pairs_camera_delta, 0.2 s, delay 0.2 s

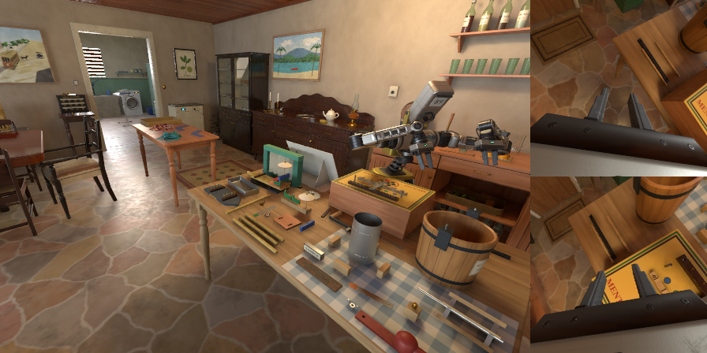R 820 -50 1238, 18 97 -14, -93 12 -34, 46. L 1197 -72 1294, -5 98 -18, -100 -5 5, 35. Base. Camera 729, 2 -92 -39

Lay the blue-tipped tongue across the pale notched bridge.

R: position x=-66 y=+43 z=-40 rotation rx=+0.2 ry=-4.2 rz=-1.7 | base forward=+0 left=+0 turn_left=+0.0
